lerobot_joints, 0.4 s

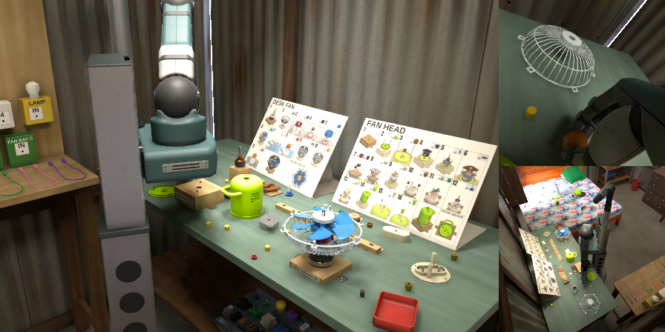R joints -79 44 136 -38 12, 119 419 56, -12 5 -99, 35 94 1, 19, tips 15 28 124, 22 61 125, 4 63 125. Torso joints 713. Base. Camera -86 -1133 615, 27 90 -33, 96 -29 0
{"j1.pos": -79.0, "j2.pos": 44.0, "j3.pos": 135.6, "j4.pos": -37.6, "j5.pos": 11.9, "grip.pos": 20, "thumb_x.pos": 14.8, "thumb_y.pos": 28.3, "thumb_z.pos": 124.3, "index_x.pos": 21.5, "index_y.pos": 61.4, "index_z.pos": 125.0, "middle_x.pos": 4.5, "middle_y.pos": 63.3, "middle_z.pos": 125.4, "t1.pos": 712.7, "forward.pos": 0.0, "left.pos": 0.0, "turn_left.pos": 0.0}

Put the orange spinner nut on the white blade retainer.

{"j1.pos": -79.0, "j2.pos": 30.8, "j3.pos": 139.3, "j4.pos": -27.9, "j5.pos": 11.9, "grip.pos": 5, "thumb_x.pos": 16.8, "thumb_y.pos": 41.3, "thumb_z.pos": 121.3, "index_x.pos": 20.8, "index_y.pos": 53.1, "index_z.pos": 122.4, "middle_x.pos": 4.7, "middle_y.pos": 57.4, "middle_z.pos": 123.3, "t1.pos": 712.6, "forward.pos": 0.0, "left.pos": 0.0, "turn_left.pos": 0.0}
